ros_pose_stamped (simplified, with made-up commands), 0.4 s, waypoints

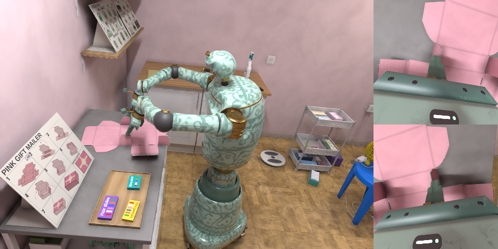R 609 -211 84, 42 6 -90, 10 -99 -2, 0. L 587 3 84, 43 2 -90, 9 -100 2, 0. Base. Camera 420 1192 877, -11 -85 -51, -99 7 10
right_pose: {position: {x: 0.6085, y: -0.2111, z: 0.0839}, orientation: {x: -0.975, y: -0.048, z: -0.218, w: 0.021}}
right_gripper: {position: 0.0000}
left_pose: {position: {x: 0.5867, y: 0.0029, z: 0.0842}, orientation: {x: 0.975, y: 0.048, z: 0.218, w: 0.002}}
left_gripper: {position: 0.0000}
base: {forward: 0.0000, left: 0.0000, turn_left: 0.000}

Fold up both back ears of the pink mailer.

right_pose: {position: {x: 0.6062, y: -0.1732, z: 0.0539}, orientation: {x: -0.969, y: -0.072, z: -0.211, w: 0.112}}
left_pose: {position: {x: 0.5924, y: -0.0354, z: 0.0555}, orientation: {x: 0.970, y: 0.028, z: 0.223, w: 0.094}}
base: {forward: 0.0001, left: 0.0002, turn_left: 0.000}
